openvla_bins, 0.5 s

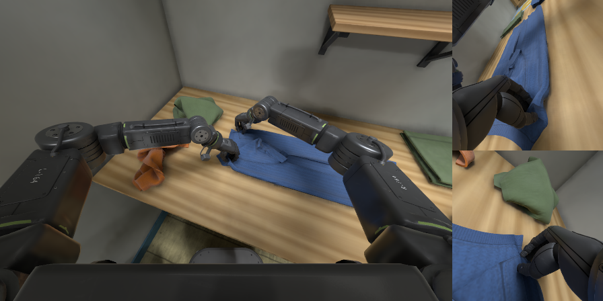R 68 -93 712, 0 61 79, -65 -60 47, 12, tips 12 25 105, 18 48 106, 4 51 105, -10 48 102, -23 53 92. L 14 38 610, 1 61 79, -98 15 -11, 14, tips 12 -26 105, 17 -53 105, 3 -52 105, -10 -45 103, -23 -50 92. Base. Head 0 52. Camera 520, 0 -61 -79

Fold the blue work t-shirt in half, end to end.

130 130 125 128 128 128 0 128 135 128 128 123 127 128 122 128 128 122 128 128 121 129 132 127 129 128 128 128 0 128 122 128 128 134 129 128 133 128 128 131 129 128 134 128 128 128 128 128 128
